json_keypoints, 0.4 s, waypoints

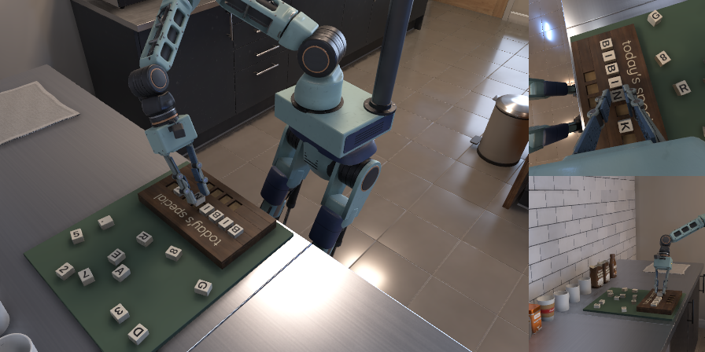R 462 30 82, -6 46 -88, 99 13 1, 29. Base. Camera 842 745 806, -49 -59 -65, -77 63 1
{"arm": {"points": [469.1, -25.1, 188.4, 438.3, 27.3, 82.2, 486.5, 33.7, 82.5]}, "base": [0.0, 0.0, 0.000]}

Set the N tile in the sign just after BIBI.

{"arm": {"points": [469.8, -25.6, 176.8, 442.9, 27.4, 70.6, 483.5, 32.8, 70.9]}}
